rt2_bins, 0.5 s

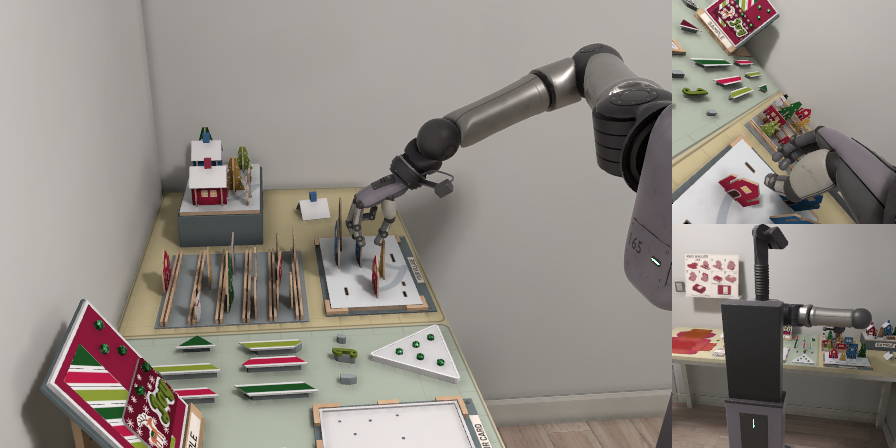R 380 -368 110, 7 2 -100, 100 -2 7, 14, tips 12 26 104, 20 53 106, 5 52 105, -8 35 52. Base. Camera 550 622 614, -10 -90 -43, -99 11 1

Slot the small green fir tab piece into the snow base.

0 204 139 117 125 138 137 208 128 128 128 128 128 128 129 128 128 128 128 129 128 128 128
